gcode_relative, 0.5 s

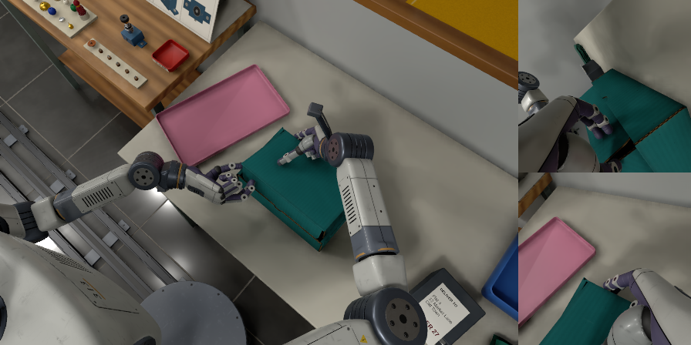R 596 -67 898, -41 60 -69, 89 10 -45, 96, tips 17 -10 124, 24 104 125, 7 105 125, -10 40 66, -21 39 60. L 470 -11 913, 89 -40 -20, 44 89 16, 34, tips 16 -23 124, 24 -71 125, 6 -73 125, -10 -40 65, -21 -39 59. Base. Camera 224 -277 1760, 29 26 -92, 56 -83 -6

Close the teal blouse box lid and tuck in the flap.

T1 G91 G1 X-2.5 Y0.3 Z-6.6 A-2.6 B-7.3 C1.2 S96.0
T1 M100 (thumb) -3.0 0.3 -0.8
T1 M100 (middle) -0.4 -0.9 0.9
T2 G91 G1 X-13.3 Y7.7 Z7.0 A0.0 B0.0 C0.0 S27.6
T2 M100 (thumb) -0.3 2.7 0.7
T2 M100 (middle) 0.0 0.8 0.5
T2 M100 (ring) 0.1 0.4 -3.8
T2 M100 (little) 0.8 -0.5 -2.7
